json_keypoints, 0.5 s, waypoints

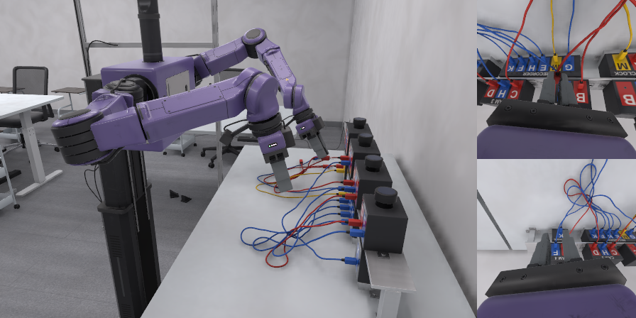R 505 -378 1113, 29 7 -95, -25 97 0, 26. L 595 51 1026, 49 -16 -85, 32 95 0, 13. Base. Camera 561 -1086 1446, -20 91 -37, 98 21 -1
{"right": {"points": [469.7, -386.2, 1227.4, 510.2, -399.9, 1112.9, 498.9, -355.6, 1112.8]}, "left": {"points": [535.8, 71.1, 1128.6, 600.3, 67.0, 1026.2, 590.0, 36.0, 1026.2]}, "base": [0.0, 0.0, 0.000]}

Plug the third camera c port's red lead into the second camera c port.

{"right": {"points": [469.8, -386.5, 1226.9, 510.3, -400.1, 1112.4, 499.0, -355.7, 1112.3]}, "left": {"points": [582.0, 14.8, 1112.7, 638.5, 25.0, 1006.8, 638.5, 4.6, 1006.8]}}
